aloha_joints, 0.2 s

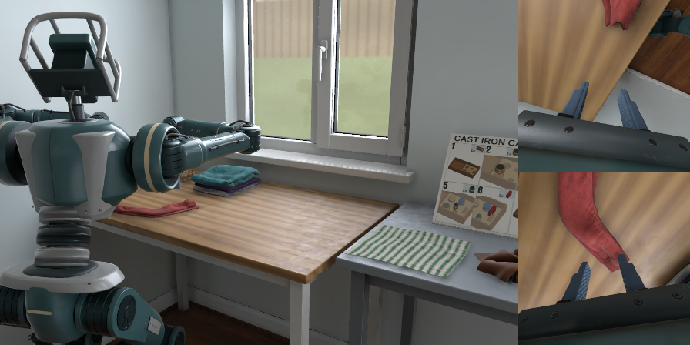R joints 92 35 -87 106 -88 94 -38, 431 -112 860, 0 0 -100, 94 33 0, 44. L joints 105 43 -100 115 94 -95 -33, 412 188 875, 5 18 -98, -97 23 0, 47. Torso joints 262. Base. Camera -1077 -688 1291, 95 18 -24, 18 -98 -1
[1.835, 0.752, -1.743, 2.001, 1.647, -1.654, -0.583, 0.43, 1.604, 0.605, -1.513, 1.849, -1.528, 1.636, -0.662, 0.40, 0.262, 0.000, 0.000, 0.000]

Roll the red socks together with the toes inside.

[1.842, 0.789, -1.746, 1.997, 1.631, -1.673, -0.633, 0.43, 1.603, 0.566, -1.515, 1.840, -1.530, 1.633, -0.493, 0.40, 0.262, 0.000, 0.000, 0.000]
